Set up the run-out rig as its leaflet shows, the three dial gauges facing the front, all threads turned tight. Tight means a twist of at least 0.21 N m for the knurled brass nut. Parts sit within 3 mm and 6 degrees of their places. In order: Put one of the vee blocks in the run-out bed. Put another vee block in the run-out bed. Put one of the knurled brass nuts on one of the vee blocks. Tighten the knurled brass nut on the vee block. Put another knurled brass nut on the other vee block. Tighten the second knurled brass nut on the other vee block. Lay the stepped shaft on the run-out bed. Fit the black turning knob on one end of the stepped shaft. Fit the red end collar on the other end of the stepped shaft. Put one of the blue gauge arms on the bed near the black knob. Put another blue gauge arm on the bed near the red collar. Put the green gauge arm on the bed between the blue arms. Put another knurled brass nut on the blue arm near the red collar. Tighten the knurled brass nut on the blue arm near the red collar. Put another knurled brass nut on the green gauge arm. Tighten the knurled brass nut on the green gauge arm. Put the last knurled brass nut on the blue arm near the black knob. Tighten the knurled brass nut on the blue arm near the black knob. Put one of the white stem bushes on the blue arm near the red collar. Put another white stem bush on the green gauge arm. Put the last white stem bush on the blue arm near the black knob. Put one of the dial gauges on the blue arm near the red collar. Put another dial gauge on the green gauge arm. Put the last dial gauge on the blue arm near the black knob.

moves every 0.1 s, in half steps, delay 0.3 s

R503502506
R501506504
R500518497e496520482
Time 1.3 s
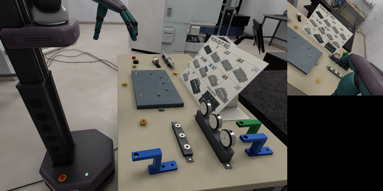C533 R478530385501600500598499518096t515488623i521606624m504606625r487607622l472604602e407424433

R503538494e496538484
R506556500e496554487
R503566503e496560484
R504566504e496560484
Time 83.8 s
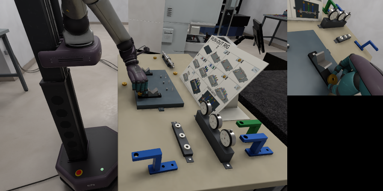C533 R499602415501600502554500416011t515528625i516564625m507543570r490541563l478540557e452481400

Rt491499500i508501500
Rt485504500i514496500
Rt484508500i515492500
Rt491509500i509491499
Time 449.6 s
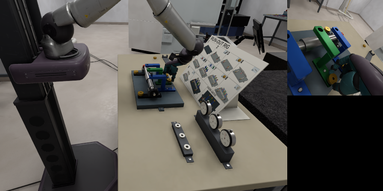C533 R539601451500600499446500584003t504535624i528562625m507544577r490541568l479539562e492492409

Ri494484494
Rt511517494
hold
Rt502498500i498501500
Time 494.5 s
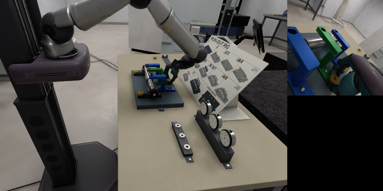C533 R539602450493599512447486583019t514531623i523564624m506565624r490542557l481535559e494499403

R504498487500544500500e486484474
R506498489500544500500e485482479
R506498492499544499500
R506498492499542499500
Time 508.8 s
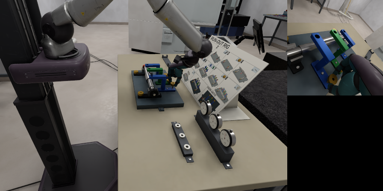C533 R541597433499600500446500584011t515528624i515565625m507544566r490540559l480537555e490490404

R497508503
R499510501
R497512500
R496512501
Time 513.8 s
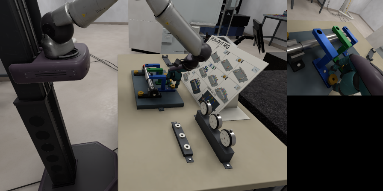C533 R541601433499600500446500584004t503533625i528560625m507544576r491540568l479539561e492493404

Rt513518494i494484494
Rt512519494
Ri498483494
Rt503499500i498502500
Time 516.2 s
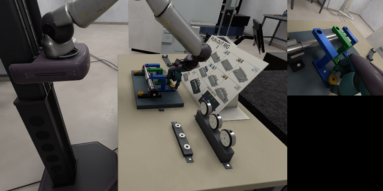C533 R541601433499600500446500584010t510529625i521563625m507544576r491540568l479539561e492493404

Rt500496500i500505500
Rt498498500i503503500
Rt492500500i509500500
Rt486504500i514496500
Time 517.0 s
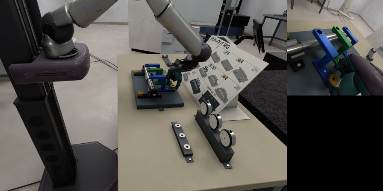C533 R541601433499600499446500584015t504526624i527567625m507544576r491540568l479539561e492493404

Rt513516497i491483494
Rt515510498i493487495
Rt515510498i493487495
Rt515511497i493487494
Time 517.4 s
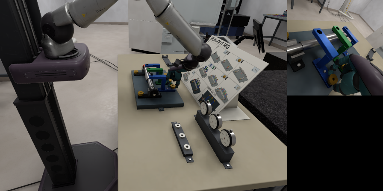C533 R541601433499600499446500584002t501535624i530559625m507544576r491540568l479539561e492493404

Rt515514496i493487494
Rt514515495i493486493
Rt513517494
Rt512518494i495484494
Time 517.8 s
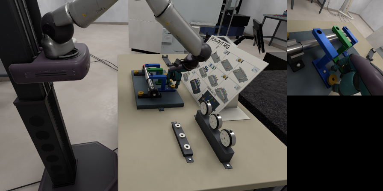C533 R541601434499600500446500584006t505531625i526560625m507544576r491540568l479539561e492493404

Rt511519493
hold
Rt501499499i498502500
Rt499496500i499505500
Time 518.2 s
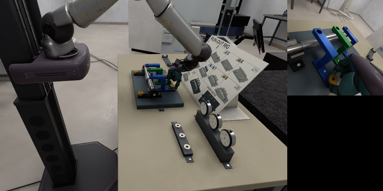C533 R541601433499600499446500584011t512528625i519564625m507544576r491540568l479539561e492493404

Rt498496500i501505500
Rt493498500i506502500
Rt487502500i512498500
Rt485506500i515494500
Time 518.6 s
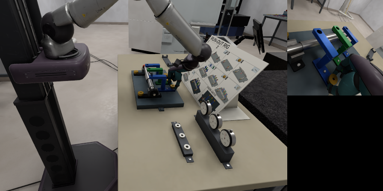C533 R541601433499600500446500584015t516526624i515567625m507544576r491540568l479539561e492493404

Rt489508500i511492500
Rt498511500i502490499
Rt508515498i494486496
Rt514517497i491483494
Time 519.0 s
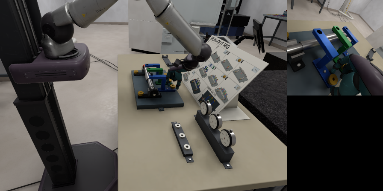C533 R541601433499600499446500584015t503526625i527567625m507544576r491540568l479539561e492493404

Rt515511498i492487495
Rt515510498
hold
Rt514513496i494486494
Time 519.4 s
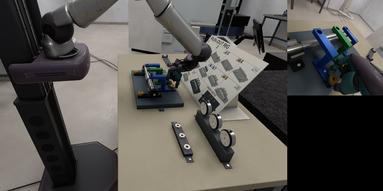C533 R541601433499600499446500584001t501535624i529559625m507544576r491540568l479539561e492493404

Rt514515495i494486494
R497500500t514516494i494485493
Rt513518494i495484493
Ri496483493
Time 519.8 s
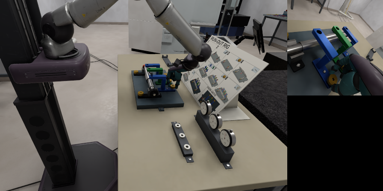C533 R541601434499600500446500584008t506530625i525561625m507544576r491540568l479539561e492493404

Ri498483494
Rt502500499i497501500
Rt500497499i499504500
Rt500496499i500505500
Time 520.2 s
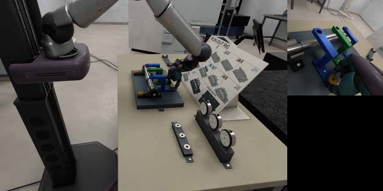C533 R541601433499600500446500584011t513528625i517564625m507544576r491540568l479539561e492493404

Rt496497500i504503500
Rt490500500i510500500
Rt485505500i514495500
Rt486508500i513493500
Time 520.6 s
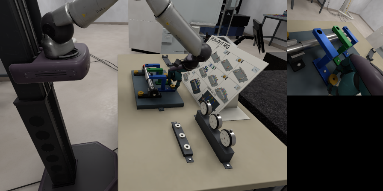C533 R541601433499600499446500584016t515525624i515568625m507544576r491540568l479539561e492493404

Rt494509500i506492499
Rt505513499i498488497
Rt513517498i492484495
Rt515511499i492486496
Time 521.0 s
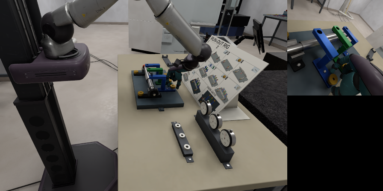C533 R541601433499600499446500584010t499529624i531564625m507544576r491540568l479539561e492493404

hold
Rt514511498i493487495
Rt514513496
Ri493486493
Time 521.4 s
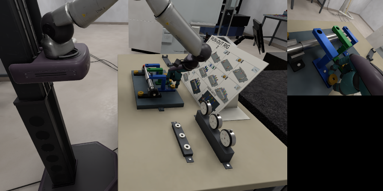C533 R541601433499600500446500584004t503534625i528560625m507544576r491540568l479539561e492493404

Rt514516494
Rt513517494i494485493
Ri496484494
Rt511519493i497483494
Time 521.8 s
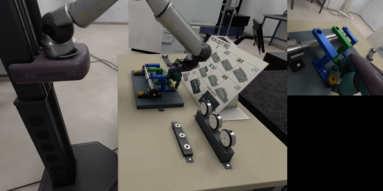C533 R541601434499600500446500584008t507530625i524562625m507544576r491540568l479539561e492493404

Rt503500499i496501500
Rt502498499i498503500
Rt500496500i499505500
Rt498497500i502504500
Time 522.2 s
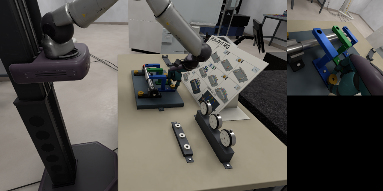C533 R541601433499600500446500584011t514528625i517564625m507544576r491540568l479539561e492493404

R497500503t492499500i507501500
Rt487503500i513497500
Rt485507500i514493500
Rt490508500i509492500
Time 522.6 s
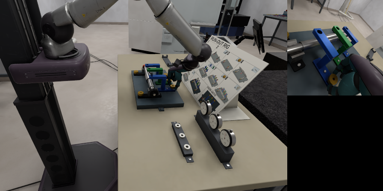C533 R541601433499600499446500584017t515524624i515569625m507544576r491540568l479539561e492493404

Rt500511499i500489498
Rt510516498i493485496
Rt514517497i492483494
Rt515510499i493487496
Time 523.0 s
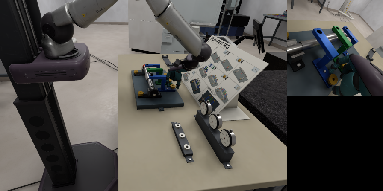C533 R541601433499600499446500584010t499529624i531563625m507544576r491540568l479539561e492493404

Rt515510498i493487495
Rt515511497i492487494
Rt514513496i493486493
Rt514515495i494485493
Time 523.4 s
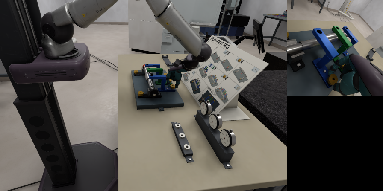C533 R541601433499600500446500584003t503534624i529560625m507544576r491540568l479539561e492493404

Rt513517494i494485493
Rt513518494
Ri496483494
Ri498483494
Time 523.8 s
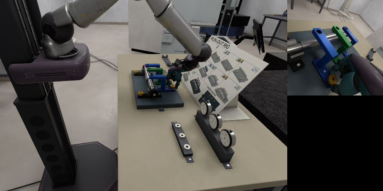C533 R541601434499600500446500584008t507530625i524562625m507544576r491540568l479539561e492493404

Rt503499499i497502500
Rt501496499i498505500
Rt500496499i500505500
Rt495498500i505503500
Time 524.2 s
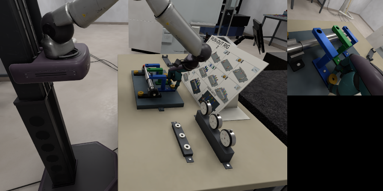C533 R541601433499600499446500584011t515528625i517564625m507544576r491540568l479539561e492493404

Rt489501500i511499500
Rt485506500i515494500
Rt487507500i512493500
Rt496510500i504491499
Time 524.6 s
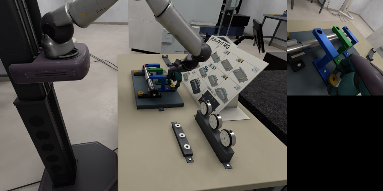C533 R541601433499600499446500584018t514524624i516569625m507544576r491540568l479539561e492493404

Rt506514499i495487497
Rt513517498i491483495
Rt515511499i492486496
Rt515511498i493487495
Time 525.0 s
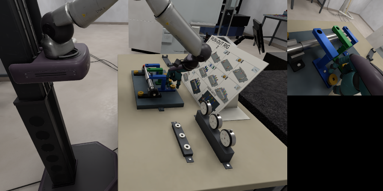C533 R541601433499600499446500584007t499531624i532562625m507544576r491540568l479539561e492493404

Rt515511497
Rt515513496i494486493
Rt514514495i494485493
Rt514516494i493485493
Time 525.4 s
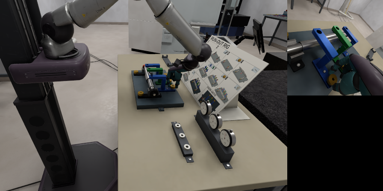C533 R541601434499600500446500584004t503533625i527561626m507544576r491540568l479539561e492493404

Rt513517494
Ri496483494
Rt510519494
Rt503500499i497501500
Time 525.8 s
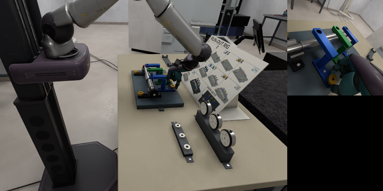C533 R541601434499600500446500584009t509529624i523563625m507544576r491540568l479539561e492493404

Rt501497500i498504500
Rt500496500i498505500
Rt497497500i502503500
Rt491500500i508500500
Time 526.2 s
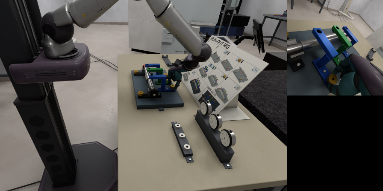C533 R541601434499600500446500584012t515528625i516565625m507544576r491540568l479539561e492493404

Rt486504500i514496500
Rt486507500i514493500
Rt492509499i508492499
Rt503512499i499489498
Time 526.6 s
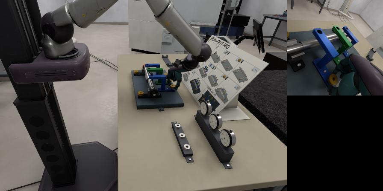C533 R541601433499600499446500584017t509524625i520568625m507544576r491540568l479539561e492493404

Rt511516498i493484495
Rt513516497i491483494
Rt515511498i493487495
Ri493487495
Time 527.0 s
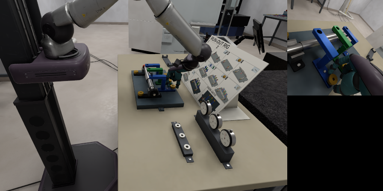C533 R541601433499600499446500584004t500533624i531560625m507544576r491540568l479539561e492493404

Rt515511497i493487494
Rt515513496i492486494
Rt515514495
Rt515516495i494485494
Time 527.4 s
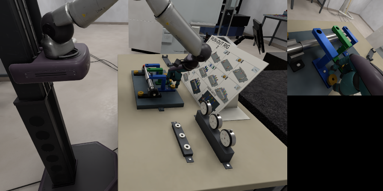C533 R541601434499600500446500584004t503533624i528560625m507544576r491540568l479539561e492493404

Rt514518494
Ri497483494
hold
Rt503498499i497502499
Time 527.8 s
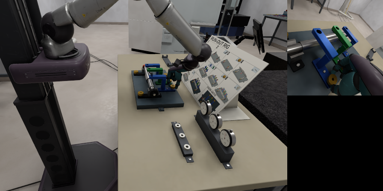C533 R541601434499600500446500584009t508529624i521563625m507544576r491540568l479539561e492493404

Rt501495499i499505499
Rt499496500i501505500
Rt494498500i506502500
Rt488502500i512498500
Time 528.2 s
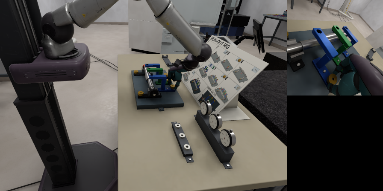C533 R541601433499600500446500584013t515527624i515566625m507544576r491540568l479539561e492493404

Rt485507500i514494500
Rt489508500i510493500
Rt498511500i502490499
Rt508515499i495486497
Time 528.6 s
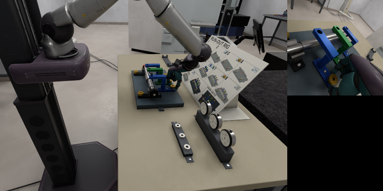C533 R541601433499600499446500584017t509524624i522568625m507544576r491540568l479539561e492493404

Rt513517497i491483494
Rt515511498i492487495
hold
Rt515511498
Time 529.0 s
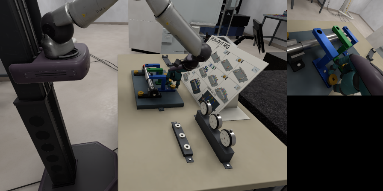C533 R541601433499600499446500584003t501534624i530559625m507544576r491540568l479539561e492493404

Rt514513496i494486494
Rt515515495i494486494
Ri494485493
Rt514517494i495484493
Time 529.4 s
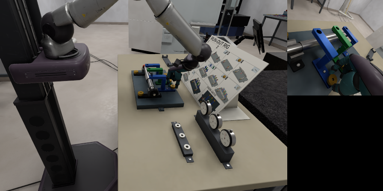C533 R541601434499600500446500584006t504532625i526561625m507544576r491540568l479539561e492493404

Ri496483494
Rt511519493
Rt504499500i497501500
Rt502496500i498504500
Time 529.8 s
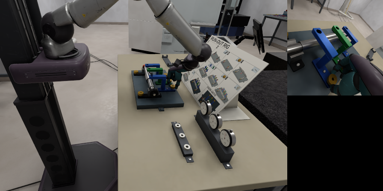C533 R541601434499600500446500584010t510529625i519564625m507544576r491540568l479539561e492493404

Rt501496500i499505500
Rt497498500i504503500
Rt490501500i510500500
Rt485505500i514495500
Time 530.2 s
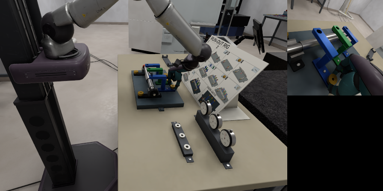C533 R541601433499600500446500584014t514526625i515566625m507544576r491540568l479539561e492493404

Rt486507499i513493499
Rt495509499i506491499
Rt505513499i497488498
Rt512517498i491484495
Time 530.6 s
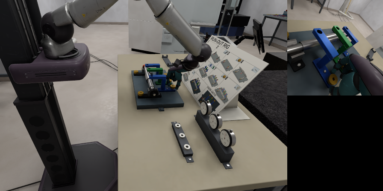C533 R541601433499600499446500584015t506526625i525568625m507544576r491540568l479539561e492493404

Rt515511499
hold
Rt515511498i494487495
Rt514513496
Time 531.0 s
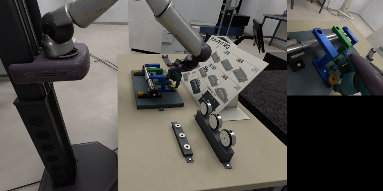C533 R541601433499600499446500584003t501534624i529559625m507544576r491540568l479539561e492493404

Rt514514495i493486494
Rt514516494
Rt514517494i494485493
Ri496484493
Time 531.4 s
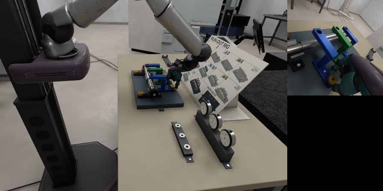C533 R541601434499600499446500584006t505531625i526561625m507544576r491540568l479539561e492493404

Rt511519494i497483494
Rt504500500i496501500
Rt502498499i498503500
Rt501496500i499505500
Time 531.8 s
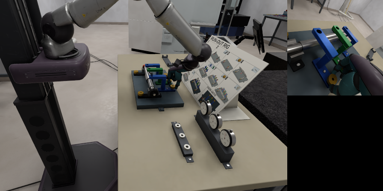C533 R541601434499600500446500584011t512528624i518564625m507544576r491540568l479539561e492493404

R496500501t499497500i502503500
Rt493499500i507501500
Rt487503500i513497500
Rt485507500i514494500
